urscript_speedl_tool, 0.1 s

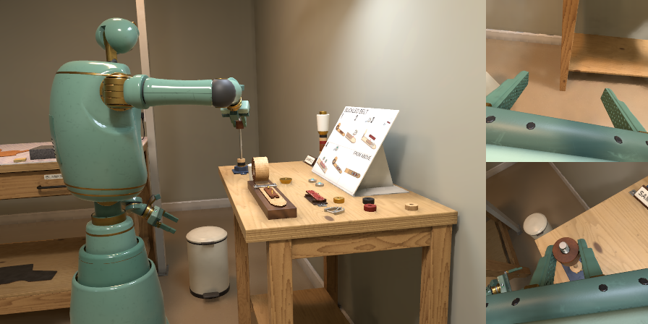R -19 132 1690, 15 69 71, 98 -1 -20, 33. L -348 601 1788, 84 54 11, 6 12 -99, 110. Base. Camera 1201, -1 17 98, 100 4 0

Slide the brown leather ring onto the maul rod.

speedl(in_tool([-0.145, -0.002, 0.136, 0.00, 0.00, 0.00]), a=5) # right
rq_move(204) # right
speedl(in_tool([0.000, 0.000, 0.000, 0.00, 0.00, 0.00]), a=5) # left
rq_move(0) # left
set_base([0.000, 0.000, 0.00])
